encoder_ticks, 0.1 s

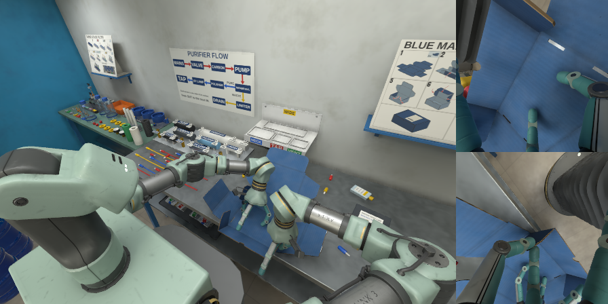R joints 83 37 -96 122 -131 101 120, 402 -141 87, 0 1 -100, -40 91 0, 69, tips 0 -2 144, 98 56 127, -8 9 140. L joints 75 5 -93 55 -115 116 73, 471 16 29, -49 -3 -87, 41 87 -26, 129, tips 0 53 143, 98 -56 127, -46 -25 145. Torso joints 394. Base. Camera 22 -254 784, 63 50 -59, 57 -82 -8
2995,2472,951,3431,552,3192,3417,69,0,-2,144,98,56,127,-8,9,140,2900,2103,984,2674,739,3371,2875,129,0,53,143,98,-56,127,-46,-25,145,394,0,0,2048

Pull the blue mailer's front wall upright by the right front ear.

2997,2463,951,3415,558,3193,3410,69,0,9,136,97,56,127,3,-4,130,2890,2093,971,2644,738,3374,2855,142,0,66,144,98,-56,127,-63,-25,144,394,0,0,2048
